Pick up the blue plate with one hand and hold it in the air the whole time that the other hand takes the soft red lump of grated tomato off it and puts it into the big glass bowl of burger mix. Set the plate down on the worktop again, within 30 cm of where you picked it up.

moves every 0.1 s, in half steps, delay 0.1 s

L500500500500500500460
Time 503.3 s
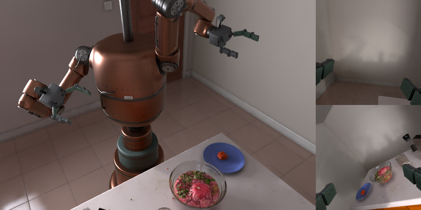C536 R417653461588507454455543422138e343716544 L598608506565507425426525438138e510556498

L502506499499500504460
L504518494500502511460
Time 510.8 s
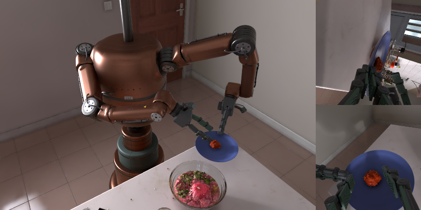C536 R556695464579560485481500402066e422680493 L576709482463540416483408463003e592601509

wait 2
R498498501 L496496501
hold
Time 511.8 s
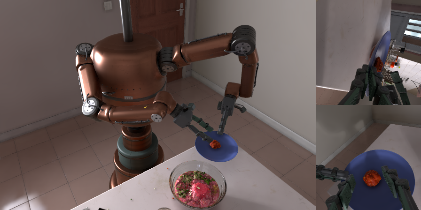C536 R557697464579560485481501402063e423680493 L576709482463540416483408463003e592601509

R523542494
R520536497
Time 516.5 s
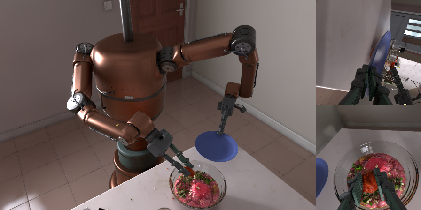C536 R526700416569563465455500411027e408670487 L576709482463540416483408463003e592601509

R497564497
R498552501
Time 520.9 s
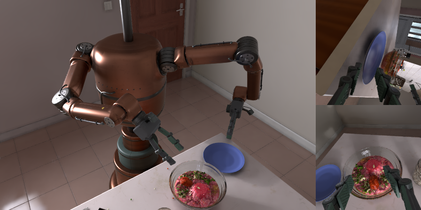C536 R514681421569563465454500411070e394661484 L593722495463542417482409463038e600617517

L515406537
L512424528
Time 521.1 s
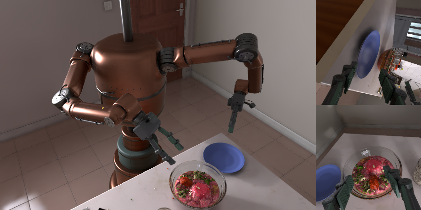C536 R514681421569563465454500411070e394661484 L595713499463542417481409462056e598612514

L505452515
L503478508
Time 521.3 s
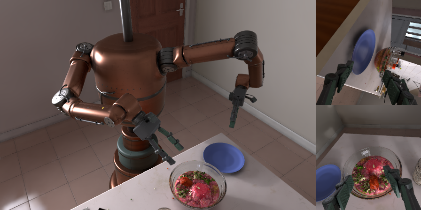C536 R514681421569563465454500411070e394661484 L596707502464542417481409462070e596608512

hold
hold
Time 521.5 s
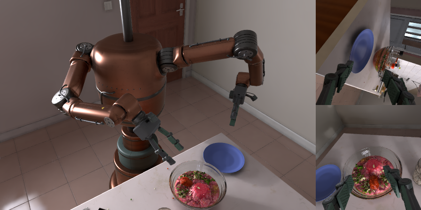C536 R514681421569563465454500411070e394661484 L596705502463542417482409462070e596607511

hold
hold
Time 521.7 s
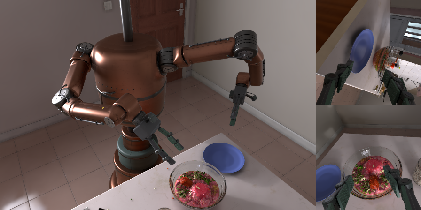C536 R514681421569563465454500411070e394661484 L596705502463542417482409463070e596608512

hold
hold
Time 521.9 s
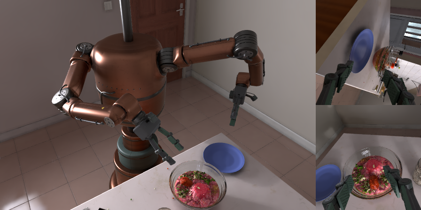C536 R514681421569563465454500411070e394661484 L596705502463542417482409463070e596608512

hold
hold
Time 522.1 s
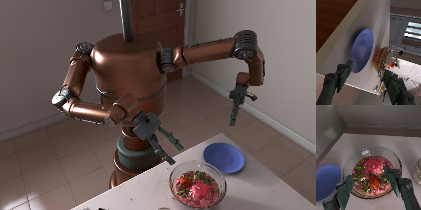C536 R514681421569563465454500411070e394661484 L596705502463542417482409463070e596608512

hold
hold
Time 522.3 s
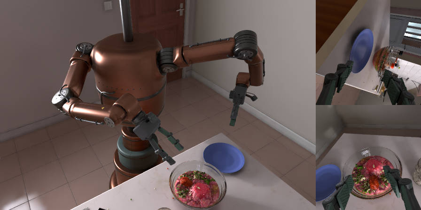C536 R514681421569563465454500411070e394661484 L596705502463542417482409463070e596608512

done
